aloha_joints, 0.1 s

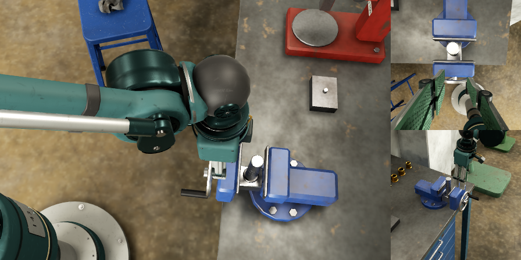R joints 26 6 124 -1 87 19, 596 -280 214, 4 -5 -100, -71 -71 0, 51. Torso joints 148. Camera 402 -443 957, 24 31 -92, 78 -62 -1
[0.448, 0.104, 2.172, -0.024, 1.510, 0.339, 0.31, 0.148]

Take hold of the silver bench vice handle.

[0.432, 0.014, 2.200, -0.041, 1.461, 0.357, 0.31, 0.148]
